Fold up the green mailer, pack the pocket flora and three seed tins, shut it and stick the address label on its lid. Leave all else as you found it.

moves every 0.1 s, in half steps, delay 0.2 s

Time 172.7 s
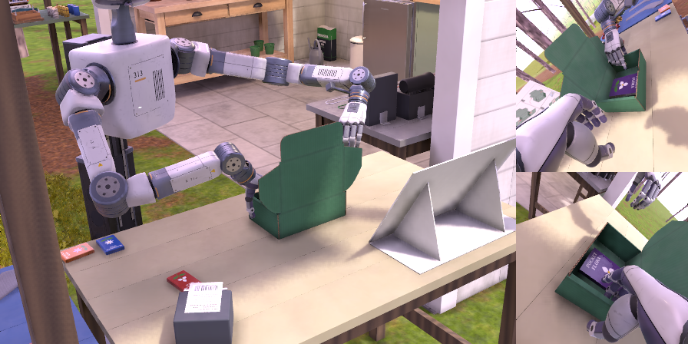C524 R490706650500600500585500553056t515513624i521602625m504566625r487565622l473569609e394669609 L557682710495599488538513591036t515478624i521428625m504427625r487427622l473425609e506638781

Rm500496500r500495500l500495500
Rm500496500r500495500l500495500
Rm500495500r500499500l500495500
Rm500495500l500495500
Rm500495500l500495500
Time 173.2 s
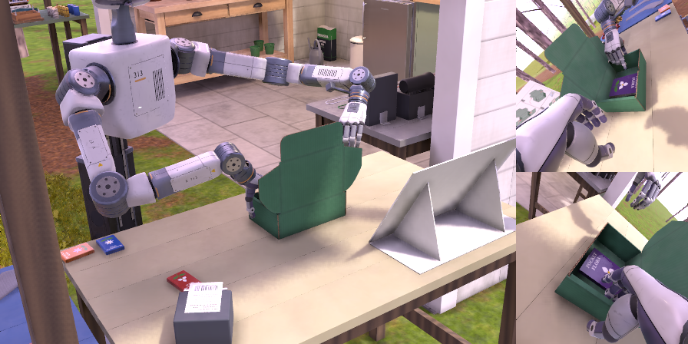C524 R490705651500600500584499553053t515513624i521602625m504560625r487558622l473562609e394669609 L558682710495599488538513591036t515478624i521428625m504427625r487427622l473425609e506638781

Rt500506499i500499500m500500499r500518500l500519500
Rt501513498i500496501m500499498
Rt501519497i500493502m500498498
Rt501518497i500494501m500496498
Rt501514497i500494500m500494498r500496499l500499500
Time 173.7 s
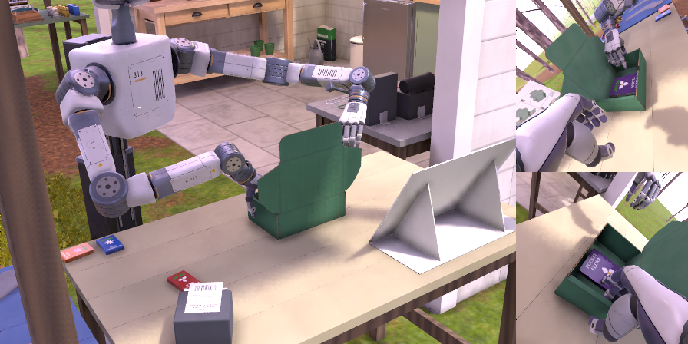C524 R490706651500600500584500553040t516522623i521597627m504557625r487574622l472576610e394669609 L557682710495599488538513591036t515478624i521428625m504427625r487427622l473425609e506638781

Ri500494500m500493499r500496499l500496500
Rt500506499m500492499l500495500
Rt500507499i500497500m500492498r500498500
Rt500508498i500497499m501492497l500497500
Rt501509497i500497499m501491496r500498500l500497500
Rt501510497i500498499m501490496r500498500l500497500
